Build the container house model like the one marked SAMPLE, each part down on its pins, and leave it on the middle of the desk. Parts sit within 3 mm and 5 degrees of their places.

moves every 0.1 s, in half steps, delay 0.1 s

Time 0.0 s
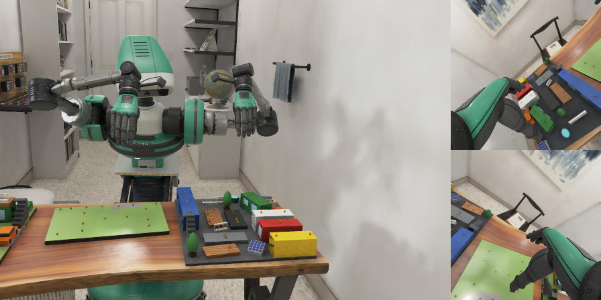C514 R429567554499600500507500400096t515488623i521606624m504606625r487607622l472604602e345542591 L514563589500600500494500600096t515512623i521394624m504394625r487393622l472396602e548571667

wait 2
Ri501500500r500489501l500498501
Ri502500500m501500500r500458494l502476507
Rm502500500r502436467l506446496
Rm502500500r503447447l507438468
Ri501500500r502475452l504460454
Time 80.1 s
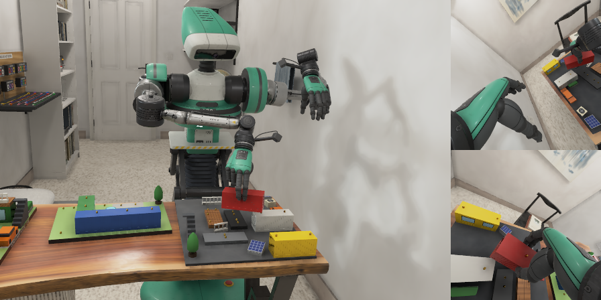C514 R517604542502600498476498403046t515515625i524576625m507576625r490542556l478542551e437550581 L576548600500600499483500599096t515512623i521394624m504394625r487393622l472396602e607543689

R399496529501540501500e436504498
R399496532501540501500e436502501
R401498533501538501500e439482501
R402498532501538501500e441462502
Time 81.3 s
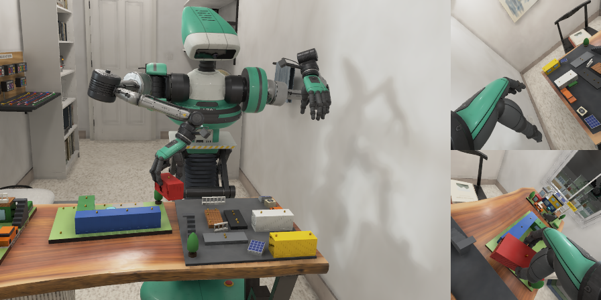C514 R455603561501600497412499453046t515515625i524576625m507576625r490542556l478542551e398531585 L576548600500600499483501599096t515512623i521394624m504394625r487393622l472396602e607543689

R433520519501526501500e456512524
R458540513501516501500e475520512
R479552508500508500500e496522502
R492556503
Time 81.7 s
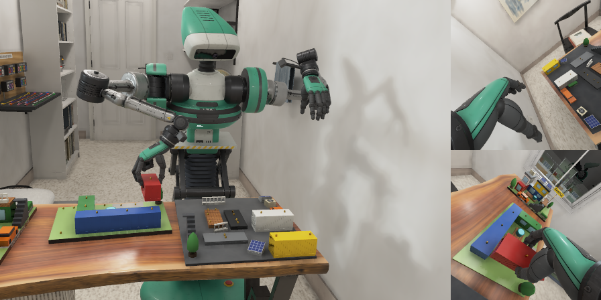C514 R441608566500600497405499470046t515515625i524576625m507576625r490542556l478542551e388533590 L576548600500600499483501599096t515512623i521394624m504394625r487393622l472396602e607543689

R497548500
R500536500
R501522501
R500510500
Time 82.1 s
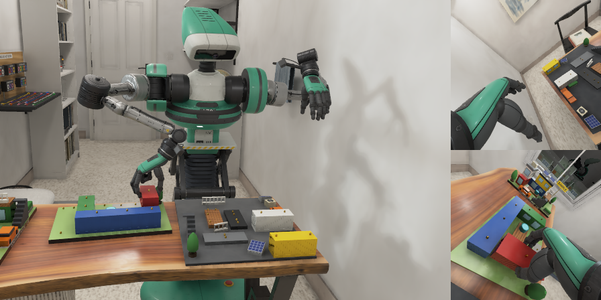C514 R440618566500600497404499471046t515515625i524576625m507576625r490542556l478542551e389538589 L576548600500600499483500599096t515512623i521394624m504394625r487393622l472396602e607543689

R500502500
hold
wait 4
R501500499t502520496m499490497r500501500
R501504496503500500500
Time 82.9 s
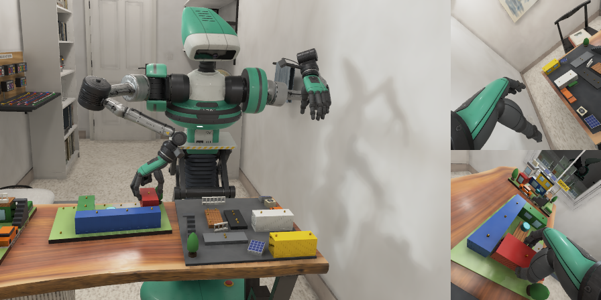C514 R440620566500600497404499471046t515515625i524576625m507576625r490542556l478542551e389539589 L576548600500600499483501599096t515512623i521394624m504394625r487393622l472396602e607543689

R503506494504500498500
R501506496503500497500
R500506497
R500504500
